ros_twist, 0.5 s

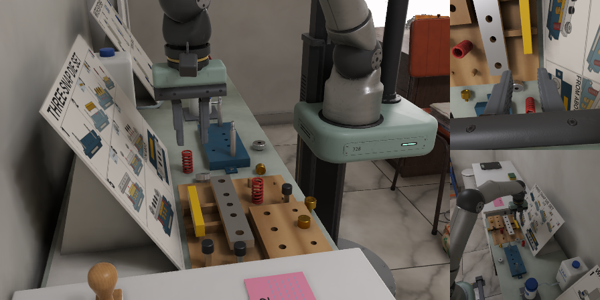R 400 -449 109, 0 0 -100, 0 -100 0, 28. Camera 1103 -512 421, -89 15 -43, 17 98 -1

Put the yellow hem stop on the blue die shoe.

twist: {linear: {x: 0.108, y: -0.009, z: -0.120}, angular: {x: 0.00, y: 0.00, z: 0.00}}
gripper: {position: 0.028}
